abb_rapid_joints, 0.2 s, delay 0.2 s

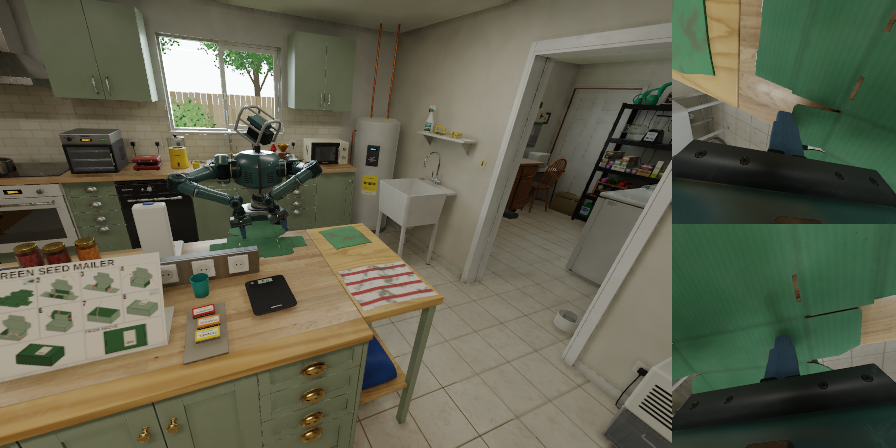R joints 90 40 -110 120 -99 66 79, 361 -112 15, 0 12 -99, 2 -99 -12, 0. L joints 105 12 -124 110 -83 85 93, 357 125 45, -1 47 -88, 3 -88 -47, 0. Torso joints 455. Base. Camera 1848 -84 770, -86 30 -42, 30 95 6
T_ROB_R: MoveAbsJ [90.2,40.4,-110.2,119.7,-98.6,65.8,79.4], vmax, fine, tool0;
T_ROB_R: g_MoveTo 0.0;
T_ROB_L: MoveAbsJ [105.2,12.2,-123.6,109.9,-83.2,85.2,92.8], vmax, fine, tool0;
T_ROB_L: g_MoveTo 0.0;
Set_torso [455.2];
Set_base [0.0,0.0,0.0];

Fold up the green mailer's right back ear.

T_ROB_R: MoveAbsJ [89.5,40.3,-110.3,119.4,-98.8,64.9,79.2], vmax, fine, tool0;
T_ROB_R: g_MoveTo 0.9;
T_ROB_L: MoveAbsJ [105.2,17.6,-123.0,113.1,-85.8,80.3,91.7], vmax, fine, tool0;
Set_base [0.0,-0.1,0.0];
